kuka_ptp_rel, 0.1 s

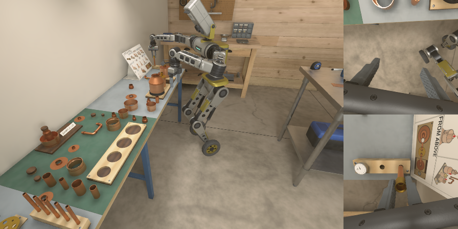R joints 75 82 -73 57 -93 91 -97, 365 -653 141, 0 0 -100, 95 -31 0, 21. L joints 89 63 -76 112 -86 102 3, 400 280 215, 0 1 -100, -73 -68 -1, 85. Torso joints 365. Base. Camera 729 1350 720, -22 -79 -57, -96 28 -2

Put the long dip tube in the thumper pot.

R: PTP_REL {A1 0.25, A2 0.31, A3 0.25, A4 1.25, A5 -0.12, A6 0.55, A7 0.93}
R: GRIP(8.1)
